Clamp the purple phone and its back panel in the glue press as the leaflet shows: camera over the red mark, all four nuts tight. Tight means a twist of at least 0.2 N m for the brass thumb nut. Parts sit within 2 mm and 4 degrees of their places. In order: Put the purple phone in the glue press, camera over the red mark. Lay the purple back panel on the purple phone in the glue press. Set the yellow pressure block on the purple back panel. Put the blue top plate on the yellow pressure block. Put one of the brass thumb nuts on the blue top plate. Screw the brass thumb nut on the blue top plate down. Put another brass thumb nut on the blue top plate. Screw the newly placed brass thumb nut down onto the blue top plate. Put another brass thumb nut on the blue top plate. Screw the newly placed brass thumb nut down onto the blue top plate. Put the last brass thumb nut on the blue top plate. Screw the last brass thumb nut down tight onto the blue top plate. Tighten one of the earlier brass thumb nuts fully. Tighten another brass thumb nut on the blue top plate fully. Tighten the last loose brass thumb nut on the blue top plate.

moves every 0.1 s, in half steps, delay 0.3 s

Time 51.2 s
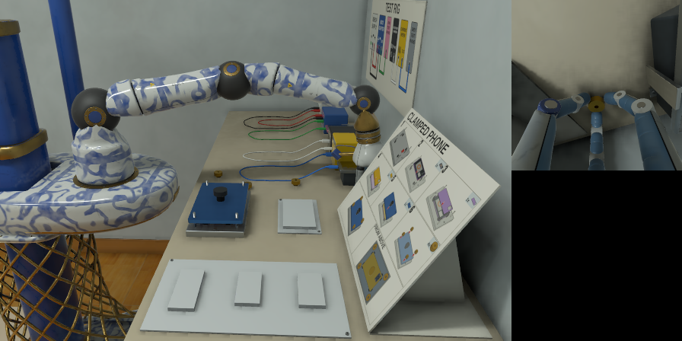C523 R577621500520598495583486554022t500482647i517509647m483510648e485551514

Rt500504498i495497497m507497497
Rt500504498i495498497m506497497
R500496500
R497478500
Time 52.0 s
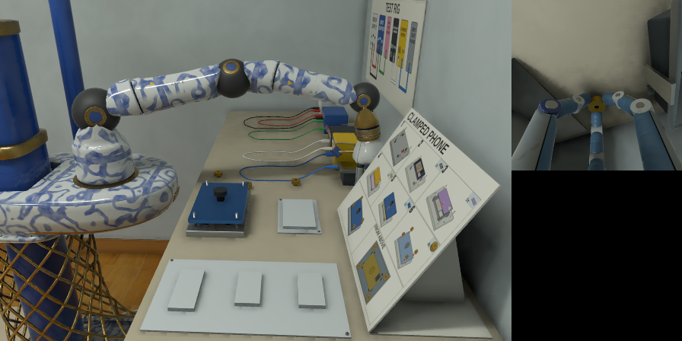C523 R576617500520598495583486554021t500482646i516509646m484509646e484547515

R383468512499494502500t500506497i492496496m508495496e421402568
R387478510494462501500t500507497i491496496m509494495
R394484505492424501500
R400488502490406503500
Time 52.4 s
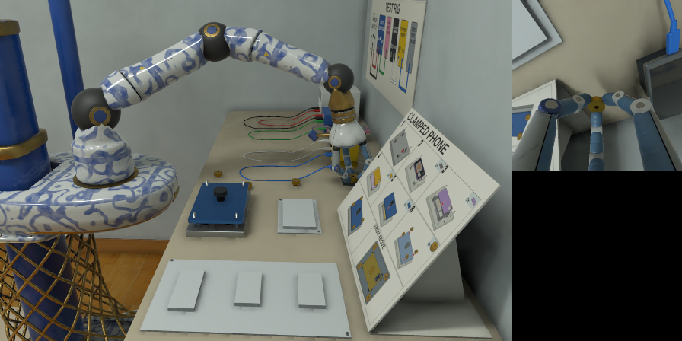C523 R555608502521598496582484556021t500482646i516509645m484509646e469524530

R400490502489402504500e439424461
R400492502488400506500e441436458
R402492503487398508500e444446455
R403492502487400508500e447454457
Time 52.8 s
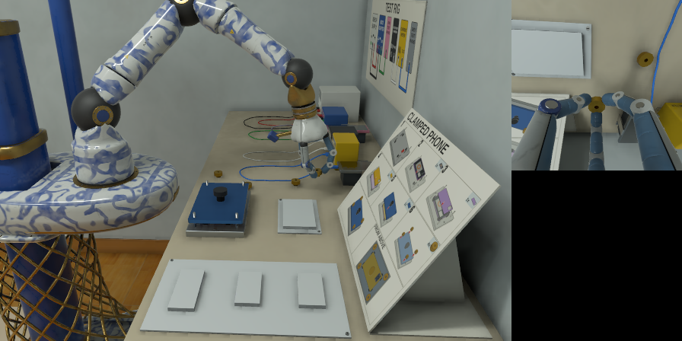C523 R533605503522597504531489594020t500482646i516509645m484509646e453504525

R403494502487400510500e448460463
R403494502486400512500e450466467
R406494501486404512500e451472472
R419500501488416513500e461480483
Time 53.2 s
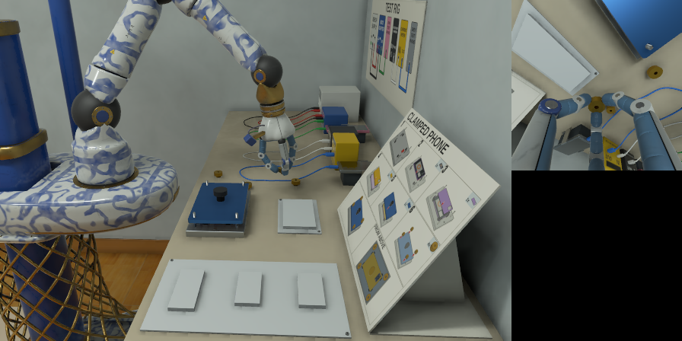C523 R511604503514599507457499590020t500482646i516509645m484509646e441492516

R437506500489432512500e476488489
R462512501492454507500
R483512499496476505500
R494510501499490504500t500505498i494497498m507496497
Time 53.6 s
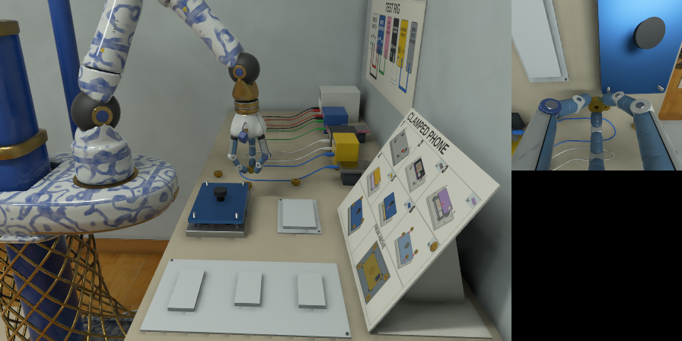C523 R492604503503600502410502544020t500482646i516509645m484509646e432487511

R499506502499496502500t500504498i496498498m506497497e505502494
hold
Rm505496498
hold
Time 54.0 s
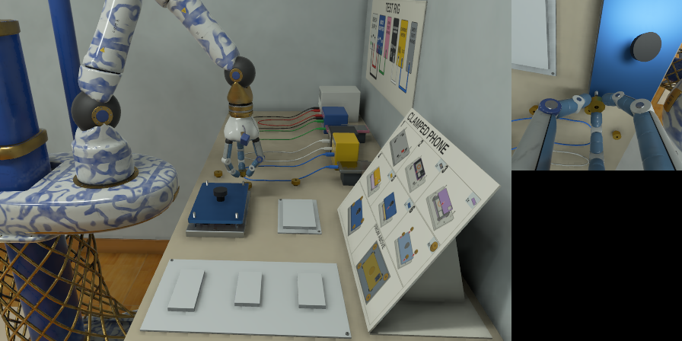C523 R491606503501600501407501537021t500482646i516509646m484509646e432488510

hold
hold
R500502497509500504500e513502480
R501506496520500507500e524504448
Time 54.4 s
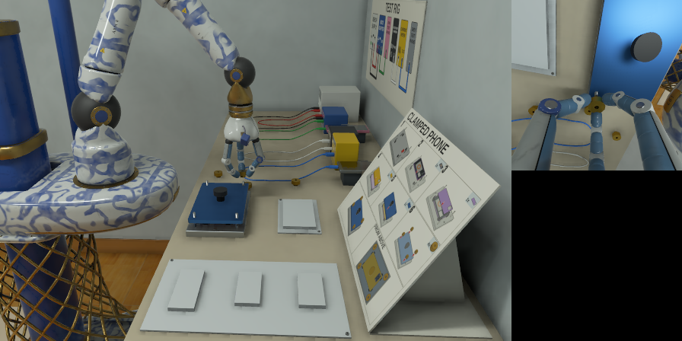C523 R491606503501600501407501537021t500482646i516509645m483509646e432488510

R505506494520500507500i495497498m507496497e522504441
R502506497510500503500t500505498i494497498m508495496e513504462
R500508500i495497498m507496497
R500510500t500504498i496498498m506496497
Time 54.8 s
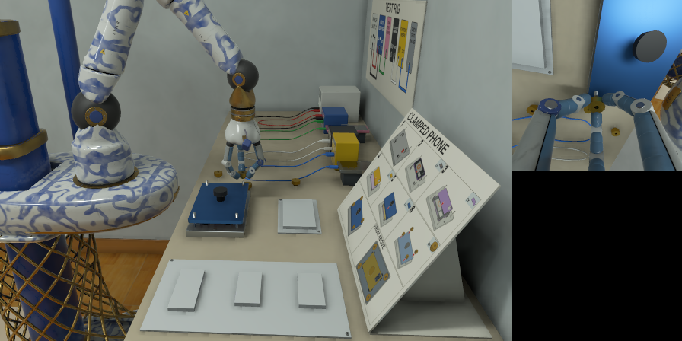C523 R491607502497599510407493536021t500482646i516509645m483509646e436488502

R500510500
R500510500
R500508500
R500508500
